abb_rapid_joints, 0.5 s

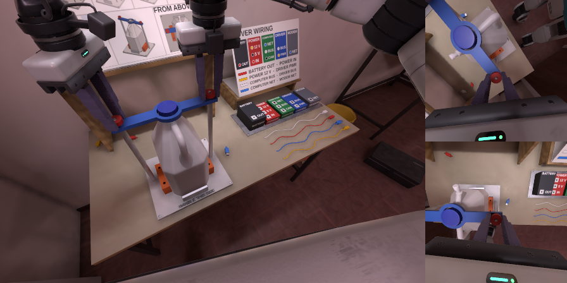R joints 107 18 -93 72 -76 97 47, 527 -83 342, 0 0 -100, 14 -99 0, 30. L joints 115 35 -100 96 -69 92 -45, 462 159 344, 0 0 -100, -97 24 0, 31. Torso joints 370. Base. Head -11 52. Camera 144 -15 612, 61 -12 -78, -20 -98 0
T_ROB_R: MoveAbsJ [106.6,17.6,-92.8,72.0,-75.6,96.9,46.9], vmax, fine, tool0;
T_ROB_R: g_MoveTo 30.1;
T_ROB_L: MoveAbsJ [115.0,35.4,-100.4,95.6,-69.4,92.5,-45.0], vmax, fine, tool0;
T_ROB_L: g_MoveTo 30.6;
Set_torso [370.0];
Set_base [0.0,0.0,0.0];
Set_head [-11.4,51.6];

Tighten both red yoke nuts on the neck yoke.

T_ROB_R: MoveAbsJ [108.9,17.4,-96.6,72.0,-72.7,94.8,106.0], vmax, fine, tool0;
T_ROB_R: g_MoveTo 0.0;
T_ROB_L: MoveAbsJ [111.1,35.6,-95.0,95.4,-72.3,95.7,-105.9], vmax, fine, tool0;
T_ROB_L: g_MoveTo 0.0;
